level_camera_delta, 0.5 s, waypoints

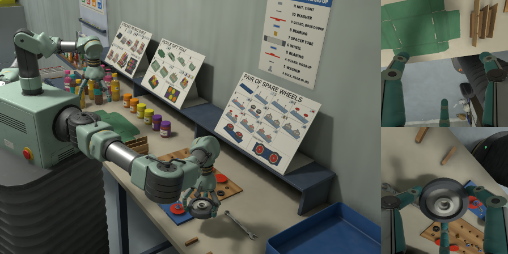R 75 835 1009, 1 100 0, -71 0 70, 93, tips 0 -56 147, 47 27 147, -47 27 147. L -421 673 1599, 0 100 0, 84 0 -54, 142, tips 0 82 147, 71 -41 147, -71 -41 147. Base. Camera 923, 2 46 89, 100 -4 0

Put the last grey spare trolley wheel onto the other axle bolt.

R421500564500500500485t500517499i478487497m522487497 L500500500 B500500500
